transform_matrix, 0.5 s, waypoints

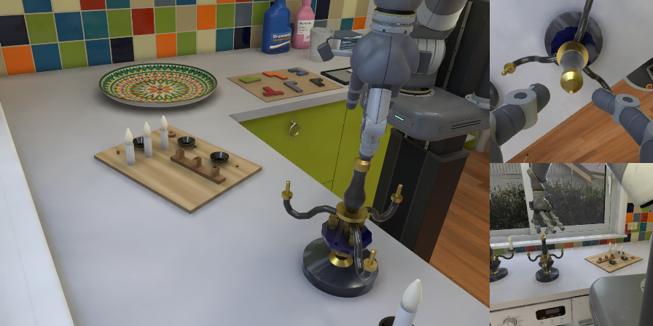R 534 360 297, 1 2 -100, -63 -77 -2, 42, tips 0 -34 176, 30 125 157, 0 31 178, -30 119 162. Camera 1015 836 609, -40 -76 -50, -90 44 5
matrix: 0.775 -0.632 0.008 0.534 -0.632 -0.775 0.021 0.360 -0.007 -0.022 -1.000 0.297; gripper: 0.042; thumb: 0.000 -0.034 0.176; index: 0.030 0.125 0.157; middle: 0.000 0.031 0.178; ring: -0.030 0.119 0.162

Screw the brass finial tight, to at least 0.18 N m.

matrix: 0.775 -0.632 0.008 0.534 -0.632 -0.775 0.021 0.360 -0.007 -0.021 -1.000 0.269; gripper: 0.019; thumb: 0.000 -0.021 0.172; index: 0.030 0.121 0.160; middle: 0.000 0.012 0.173; ring: -0.030 0.122 0.160
